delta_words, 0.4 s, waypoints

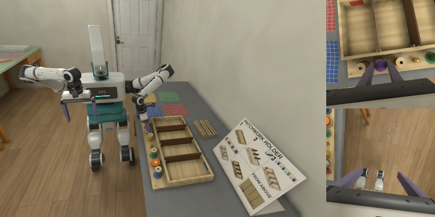R -413 578 759, 0 100 0, -97 0 -25, 128. L -46 764 922, 29 96 7, 22 0 -98, 45. Base. Camera 803, 4 53 84, 100 -7 0

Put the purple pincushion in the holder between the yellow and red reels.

R right 0 L down 5 tipaway 0 close 5 B500500500
